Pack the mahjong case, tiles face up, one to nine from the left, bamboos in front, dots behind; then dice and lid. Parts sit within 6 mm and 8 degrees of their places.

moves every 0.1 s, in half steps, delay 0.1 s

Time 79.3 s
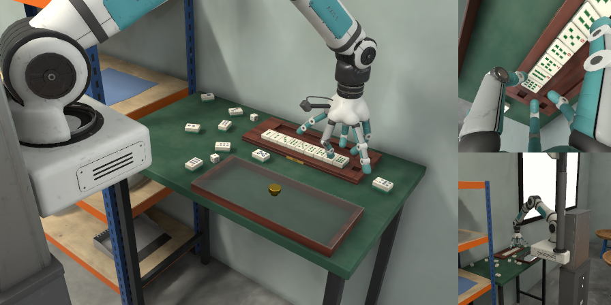C531 R569638487501600500582499557048t500468647i612464630m519526647r482525647l389464630e499514445

R416476586499492502500t500502499i499501501m499499499r502498499l501501501
R415486589499492502500t500501500i501500500m499499500r501499500l499500500
R415490589500492500500t500502500i500500501r501498500l500500501
R414492587502492501500t500501500i498501502r501499500l502501502
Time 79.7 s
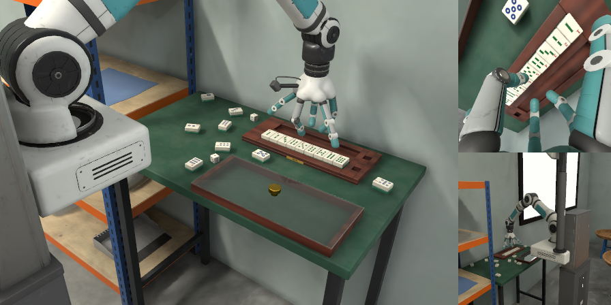C531 R551634505501600500578499563043t500470646i613463629m518525646r483523647l387463629e489509453

R414494587502492501500t500501500i497501503m499499500l503501503
R414498587502492501500i501499498r500501500l498499498
R415498589499492502500i504499496m500499500l496499496
R416498587499494502500l497499497
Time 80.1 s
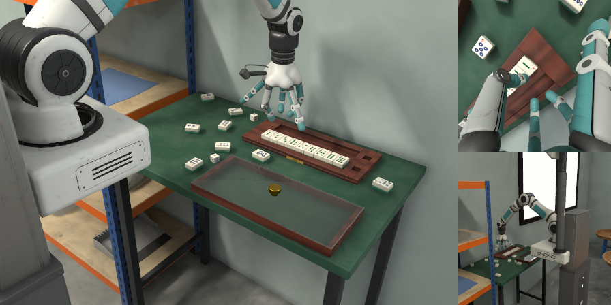C531 R533633524501600500574499567041t500471646i610464632m517524646r484523647l389464631e480507462

R416498587502494501500i502499498
R416498587502492501500
R414498587502492501500
R414500587502492501500i504499496
